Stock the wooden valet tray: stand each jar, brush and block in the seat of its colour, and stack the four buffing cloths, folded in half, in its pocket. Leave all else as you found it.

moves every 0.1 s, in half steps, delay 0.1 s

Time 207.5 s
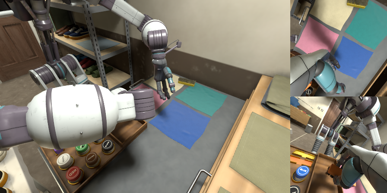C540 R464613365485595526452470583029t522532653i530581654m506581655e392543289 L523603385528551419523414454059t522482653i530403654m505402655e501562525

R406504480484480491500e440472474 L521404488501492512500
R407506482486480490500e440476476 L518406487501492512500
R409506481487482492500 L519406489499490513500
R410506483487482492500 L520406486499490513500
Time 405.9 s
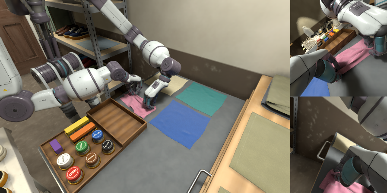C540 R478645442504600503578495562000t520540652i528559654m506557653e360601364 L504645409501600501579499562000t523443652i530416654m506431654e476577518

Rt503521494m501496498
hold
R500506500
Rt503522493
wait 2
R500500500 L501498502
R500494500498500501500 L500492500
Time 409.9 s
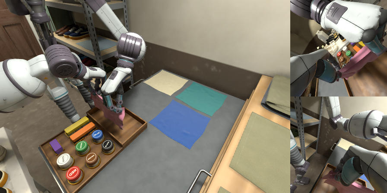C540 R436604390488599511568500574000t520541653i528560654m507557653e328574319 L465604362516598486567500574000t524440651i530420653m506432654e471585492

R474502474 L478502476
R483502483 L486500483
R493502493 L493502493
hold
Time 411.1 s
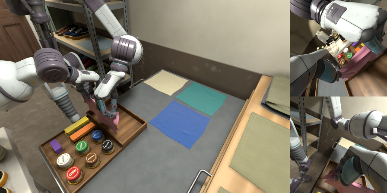C540 R431604385487599511568500574000t520541653i528560654m507557653e320568315 L461605357516598486567500574000t524440651i530420653m506432654e469587487

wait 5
R501502502 L500502500
R503506500 L501506502
R504514502 L503514505
R506522501 L507520507
R504528499 L506528505
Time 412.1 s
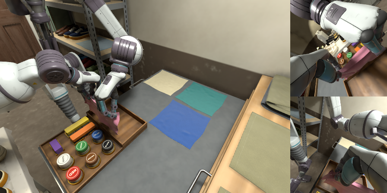C540 R431606386487599511568500574000t520541653i528560654m507557653e320569315 L461606358516598486567500574000t524440651i530420653m506432654e469587487

R503530498 L502530503
R498532497 L497532500
R494532495 L498532497
R496532498 L499532498500498500500e484510501
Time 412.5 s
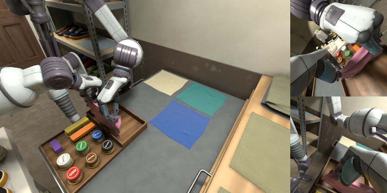C540 R432612385487599511568500574000t520541653i528560654m507557653e320570317 L461613358515598486567500574000t524440651i530420653m506432654e468588490

R501532502499500498500 L501532502501498502500e485508503
R510530510498500497500 L509530509502500503500e493504507
R513524515497500495500 L518524515504500502500
R517522520 L520524518504500502500
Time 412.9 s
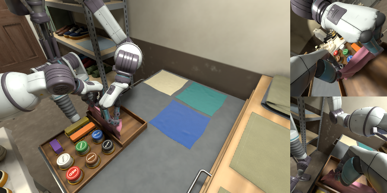C540 R432618386489599511568500574000t520541653i528560654m507557653e318571319 L462619359514598488567500574000t524440651i530420653m506432654e466589490

R515522519496500498500 L517522517503500505500
R515524519495500496500 L517524517503500505500
R515524519 L517524517503500505500
R515522519498500497500 L517524517505500504500
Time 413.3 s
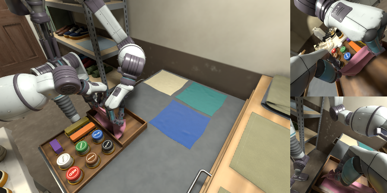C540 R436623390491599508568500574000t520541653i528560654m507557653e321575322 L466623363511599490567500574000t524440651i530420653m506432654e466588493

R515522519498500497500 L517524517505500504500
R515524519497500495500 L517524517503500505500
R514524517497500495500 L517524517503500505500
R513524518498500494500e503518525 L517524517505500504500
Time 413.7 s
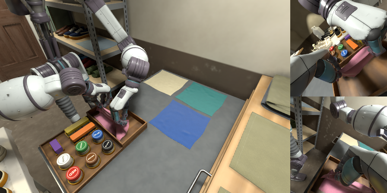C540 R439628393493600506567500574000t520541653i528560654m507557653e323579326 L469628366508599493567500574000t524440651i530420653m506432654e467588495

R513524518498500494500 L516524516505500504500
R513526515498500494500 L516526516505500507500
R513526515499500491500 L516526516505500507500
R513526515499500491500 L516526513506500505500
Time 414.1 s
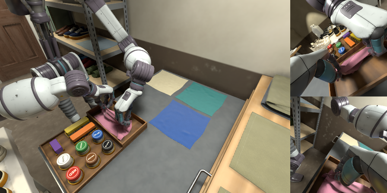C540 R442633397497600505567499574000t520541653i528560654m507557653e324582330 L472633370504600496567500574000t524440651i530420653m506432654e468587497

R510528515499500491500 L514528512505500504500
R508526511500500493500 L512526511503500505500
R506522508501500492500 L510524510503498505500
R505516507 L506516505
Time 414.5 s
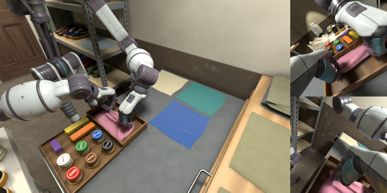C540 R444638399502600505567495574000t520541653i528560654m507557653e323584334 L474639372501600499567500574000t524440651i530420653m506432654e468587497

R503510505 L502510503
R501504502500500497500
R500502500
hold
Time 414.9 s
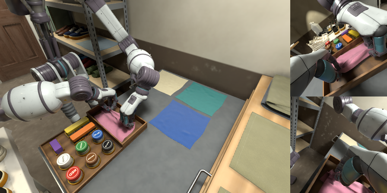C540 R445640400505600505567493574000t520541653i528560654m507557653e322585335 L475640373500600500567500574000t524440651i530420653m506432654e468587497

hold
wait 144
R500494500498500501500 L500496500
R501488502 L500490500
R502478503500500503500 L501480502499502498500
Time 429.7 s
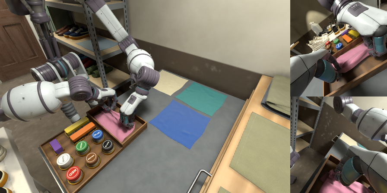C540 R445639400505600505567493574000t520541653i528560654m507557653e322585335 L475640373500600500567500574000t524440651i530420653m506432654e468587497

R502472503499502506500 L502470503
R504460502497500507500 L502460503498500497500
R505454504497500507500 L502454503
R506450505497500507500 L503450505498500497500
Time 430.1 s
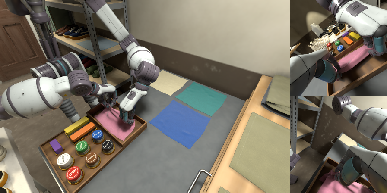C540 R445633401501600504567496574000t520541653i528560654m507557653e325585334 L475633374502600499567499574000t524440651i530420653m506432654e469586498

R507452507499500506500e528508502 L506450505498500497500
R509452509500500507500 L506452508495500496500
R511452512502500506500 L507454510495500496500
R514452512502500506500 L511452512495500496500e508492514
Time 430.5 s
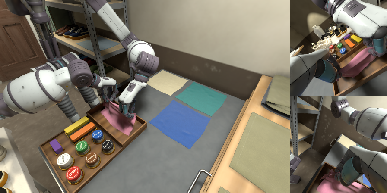C540 R446623402497600503567500574000t520541653i528560654m507557653e330586334 L477624375505600496567500574000t524440651i530420653m506432654e472584501

R515454514503500505500 L513454515498500497500e509490513
R515454514505500507500 L511456516498500497500e509490516
R516456516505500507500 L514454517497500495500
R520458518503500505500 L515458519497500495500
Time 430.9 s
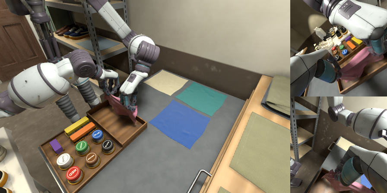C540 R449614405493600506567500574000t520541653i528560654m507557653e338587334 L479614378508600494567500574000t524440651i530420653m506433654e474582504

R523462523503500505500 L520462522497500495500
R527470528503500505500 L525470529495500496500
R531480530 L530478533495500496500
R529492531502500503500 L528490534498500497500
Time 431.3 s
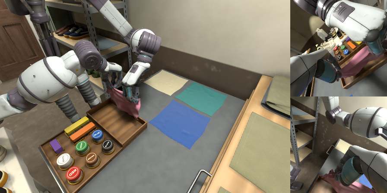C540 R454607410490599508567501574000t520541653i528560654m507557653e347589335 L484607382511599490567500574000t524440651i530420653m506433654e476580509

R526496526 L524496527498500497500
R517498517 L518500519
R511498512502500499500 L510500510
L503500505
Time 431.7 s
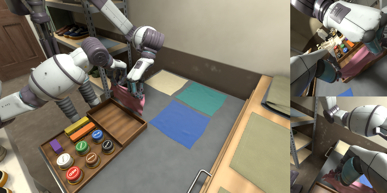C540 R458606415489599509567501574000t520541653i528560654m507557653e355591339 L488606387513599489567500574000t524440651i530420653m506433654e477577515

L501500502
hold
hold
hold
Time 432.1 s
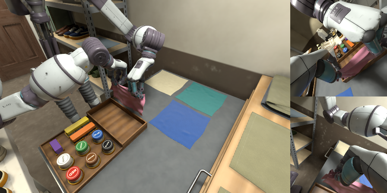C540 R459606415490599509567500574000t520541653i528560654m507557653e355591340 L488606388513599489567499574000t524440651i530420653m506433654e477577515

hold
hold
hold
hold
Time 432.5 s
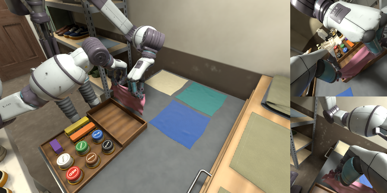C540 R459606415490599509567500574000t520541653i528560654m507557653e355591339 L488606388513599489567499574000t524440651i530420653m506433654e477577515

hold
hold
hold
hold
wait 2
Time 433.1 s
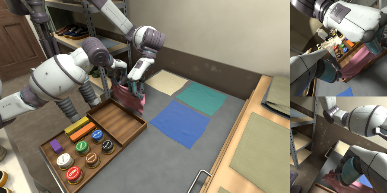C540 R459606415490599509567500574000t520541653i528560654m507557653e355591339 L488606388513599489567499574000t524440651i530420653m506433654e477577515

hold
hold
hold
hold
hold
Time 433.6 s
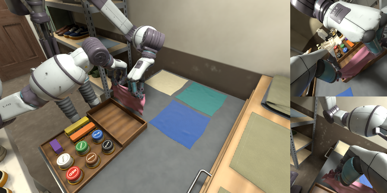C540 R459606415490599509567500574000t520541653i528560654m507557653e355591339 L488606388513599489567499574000t524440651i530420653m506433654e477577515

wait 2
R501504502 L501504502
R501508502 L501508502
R502516503499500498500 L502516503
R503522505 L505522504
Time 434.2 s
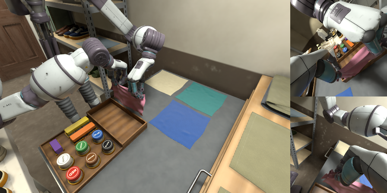C540 R459606415489599509567500574000t520541653i528560654m507557653e355591340 L488607388513599489567499574000t524440651i530420653m506433654e477577516

R500530503499500498500 L501528502501500502500
R495532496499500498500 L498530497
R488528486 L489528488502500503500
R483522480498500497500e467498494 L483522480
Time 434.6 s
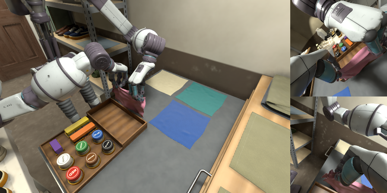C540 R459612415490599508567500574000t520541653i528560654m507557653e353592340 L489612388512599490567500574000t524440651i530420653m506433654e476578516

R478516476e464494491 L479516473502500503500
R476514476e462492488 L477516474
R477512474499500498500 L477514474503500500500
R477516477 L477516474503500500500
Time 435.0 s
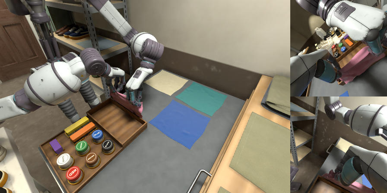C540 R455616411492599507567500574000t520541653i528560654m507557653e346591338 L485616384510599491567500574000t524440651i530420653m506433654e474580511

R477518477497500500500 L480516475502500503500
R478518476498500497500 L481518477
R478518476498500497500 L478520476502500503500
R478520479498500497500 L478520476
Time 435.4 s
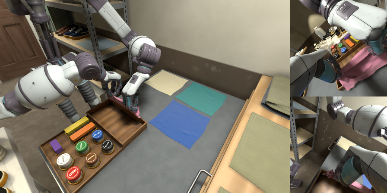C540 R451619406493600506567500574000t520541653i528560654m507557653e339588335 L481619379508599493567500574000t524440651i530420653m506433654e473582506

R478520479 L478518476502500503500
R480520478496500498500 L480520478
R480522478 L481522479502500503500
R481522479496500498500 L481522479501500504500
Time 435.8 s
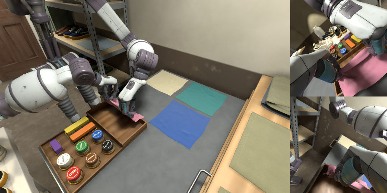C540 R446623402495600504567500574000t520541653i528560654m507557653e332586332 L476623374506600495567500574000t524440651i530420653m506433654e471584502

R482524481496500498500 L482522478501500504500
R479524480496500501500 L483524480501500504500
R480526482496500501500 L483526480499500506500e482512478
R482524481496500501500 L483526480499500506500e481514479
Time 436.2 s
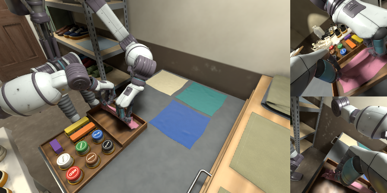C540 R442628397496600502567502574000t520541653i528560654m507557653e326583331 L473628370503600496567501574000t524440651i530420653m506433654e469586497

R483526483494500502500 L483528483499500506500
R483526483494500502500 L483528483499500506500
R485528486494500502500 L486528483497500507500
R485528486494500502500 L489528484497500507500
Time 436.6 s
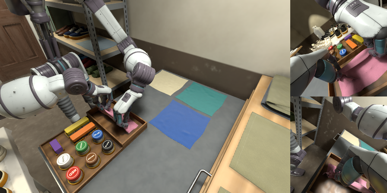C540 R439633394495600498567505574000t520541653i528560654m507557653e323581329 L469633366499600495567504574000t524440651i530420653m506433654e466589494

R488528486492500503500 L489528488497500507500
R490524490492500503500 L490524490496500505500
R493518493 L494518495
R495510496 L497512495497500502500
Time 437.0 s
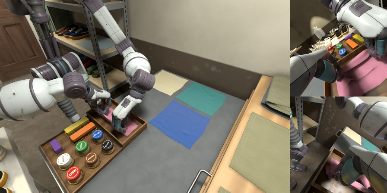C540 R436638391493600493567510573000t520541653i528560654m507557653e321581329 L466639363494600493567509574000t524440651i530420653m506433654e463590491

R498504497497500500500 L499504498
hold
hold
hold
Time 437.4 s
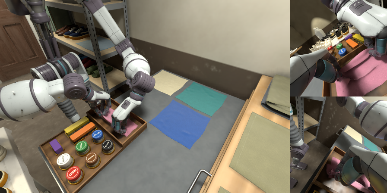C540 R436640390493599492567511573000t520541653i528560654m507557653e321581329 L466640363493599492567510574000t524440651i530420653m506433654e463591491

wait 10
L500500500501500502500
hold
hold
hold
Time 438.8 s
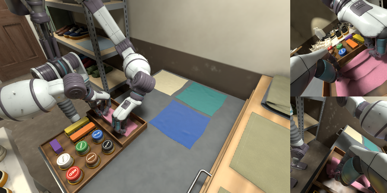C540 R436640390493599492567511573000t520541653i528560654m507557653e321581329 L466640363493599492567511574000t524440651i530420653m506433654e463591491

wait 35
Rt503517495i501491496m500500499 Lt499492496i499506499m500504498
Rt502507498i502505500m499511501 Lt498507500i499503500m500496499
Rt502497500i502516502m499515501 Lt497521502i500500501m500489500
Rt501493501i501515500m499520502 Lt497524503i500499501m500487501
Ri500518500m500514501 Lt498520502m500490501
Ri500510500m500509501 Lt500509501
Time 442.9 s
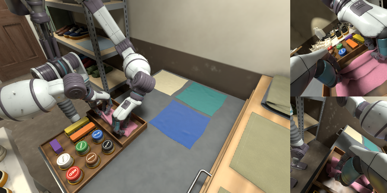C540 R436640390493599492567511573011t521540653i530572655m506572654e321581329 L466640363493599492567511574014t522456653i530421654m506423654e463591491

Ri500505500 Lt500502500m500499500
hold
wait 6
R500498500 L500498500
R500496500 L499496498
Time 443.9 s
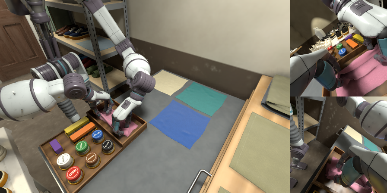C540 R436640390493599492567511573026t521535654i530581654m506581655e321581329 L466640363493599492567511574025t521465653i530420654m506419654e463591491

R499492498502500499500 L499490498502500499500
R498486497 L498486497503500498500
R497480495505500497500 L498480497504500495500
R497476495507500495500e485490493 L497476495505500494500
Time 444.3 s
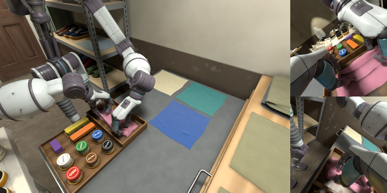C540 R435638390494599492567510573026t521535654i530581654m506581655e320580329 L466638363494600493567509574025t521465653i530420654m506419654e463590491

R498476497508500494500 L498474497505500494500
R497476500507498495500t500501500 L498472497507500495500
R501474502504500495500 L500472500505500497500
R503476505504500495500 L504474502505500497500
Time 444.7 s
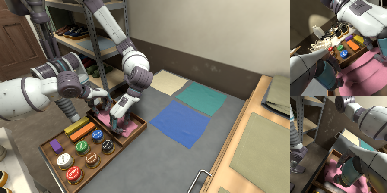C540 R435633389497600497567504574026t521535654i530581654m506581655e317578327 L465634362498600497567504574025t521465653i530420654m506419654e465589489

R505478507 L503478505
R503480505503500498500 L503480505503500498500
R503484505 L503484505
R502492503 L504490502
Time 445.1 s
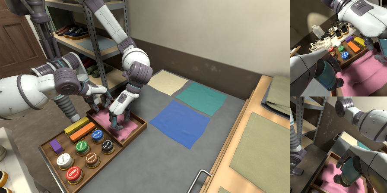C540 R436628391500600499567501574025t521536654i530581654m506581655e317577326 L466629363500600500567501574025t521465653i530420654m506419654e468588488

R503496500
L500498500
hold
hold
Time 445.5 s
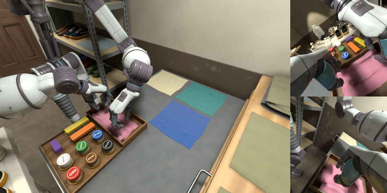C540 R436627391500600499567501574025t521536654i530581654m506581655e317577326 L467627363500600500567500574025t521465653i530420654m506419654e468587488

hold
Rt500504500i500498500m500497500 L500502500t500497500i500501500m500502500
R498504501502500499500t500506500i500496500m500495500 L498504501t500495500i500504500m500505500
R497508500i500496500m500495500 L497508502t500495500
R496512501i500495500m500496500 L496510505t500496500i500504500m500504500
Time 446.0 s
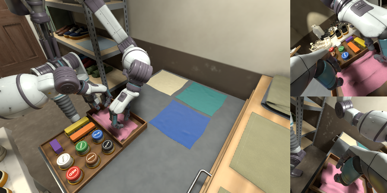C540 R436628391500600500567500574018t521540654i530578654m506577655e317577326 L466628364500600500567500574019t521461653i530422654m506422654e468587489

R497510500t500504499i500498500m500499500 L496510505t500497499i500501500m500501500
R496512501t500500499i500498500 L496510505t500501500
R496510498502500499500m500499500 L495512503498502501500t500499500i500501500
R494512499t500498500m500499500 L496512505t500494499i500504499m500502499
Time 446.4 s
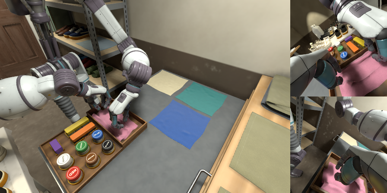C540 R435630391500600500567500574012t521543653i530575655m506575655e316577326 L466630364500600500567500574014t521459653i530424654m506424654e467588490

R496512501 L496512505t501488497i500507498m500504499
R496512501 L495510503t500501500i500499500m500499500
R496512501502500499500 L495512503498500501500i500498501m500499501
R497510500 L495510503
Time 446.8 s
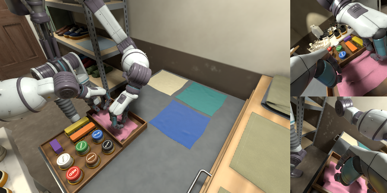C540 R435632391501600501567499574013t521541653i530574654m506574655e315576326 L465632365499600499568501574006t522453652i530427654m506426654e467589491

R496512501 L496512505
R497510500 L496510505
R496512501 L496512505
R497512500502500499500 L498512504498500501500
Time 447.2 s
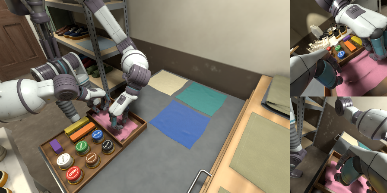C540 R434634391501600502567498574013t521541653i530574654m506574655e313576327 L464634366499600499568502574012t521458653i530426654m506425655e465589492

R497512500 L497512502
R497512500 L498512504
R498512501 L497512502
R497512502 L498512504
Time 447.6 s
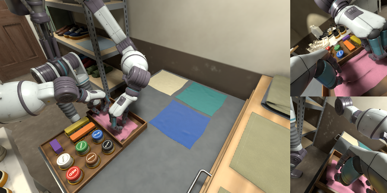C540 R433637391502600502567497574013t521541653i530574654m506574655e313576327 L463637367498600498568503574012t521458653i530426654m506425655e464590493

R497512500 L497512502
R497512500 L497512502
R500512500 L498512501
R500510500 L500512500
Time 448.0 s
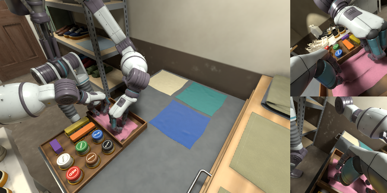C540 R433639391502600503567497574013t521541653i530574654m506574655e312576327 L463639367498600498568503574012t521458653i530426654m506425655e464590494

R500510500 L500512500
R500512500 L500512500
R500512500 L500510500
R500510500 L500510500
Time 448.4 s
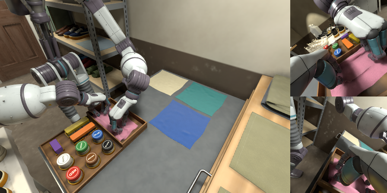C540 R433642391502600503567497574013t521541653i530574654m506574655e312576328 L463642367498600498568503574012t521458653i530426654m506425655e463590494

hold
R500502500
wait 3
L500502500
R500504500 L500504500
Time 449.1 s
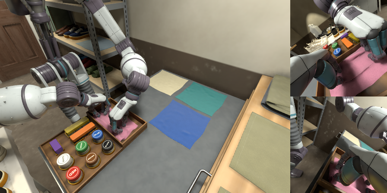C540 R433643391502600502567497574013t521541653i530574654m506574655e312577328 L463643367498600498568503574012t521458653i530426654m506425655e463591494

R500506500500500497500 L500508500500498503500
R500506500 L500508500
R500504500 L500506500500500500500
Lt500501501
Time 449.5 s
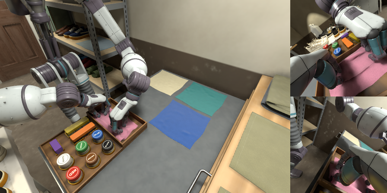C540 R433643391503600503567496574013t521541653i530574654m506574655e312577328 L463643367497600498567504574012t521458653i530426654m505425655e462591494

Rt500501501 L500504500
R504502502 L502502503
R506502505 L506504505
R511502509502500499500 L510502510502500499500
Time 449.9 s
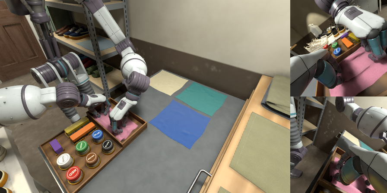C540 R433643391503600503567496574013t521541654i530574654m506574655e312577328 L463643367498600498567503574012t521458653i530426654m506425655e463591494

R514502512503500498500 L514502512
R519500516505500497500t500501499 L516502516502500499500t500503501
R520500518505500497500 L517502517503500498500
R521500520504500495500 L517502517t500503500
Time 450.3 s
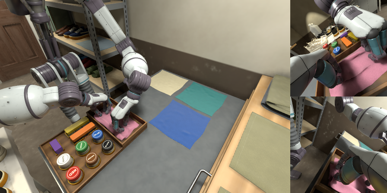C540 R435643394504600504567495574012t521542654i530574654m506574655e313578330 L465643369499600499567502574011t521457653i530426654m506425655e463590495

R518500519504500495500 L517502517503500498500t500503500
R515500519 L515502514t500503500
R512500514503500498500 L511502512502500499500
R510502510t500499500 L509502509502500499500
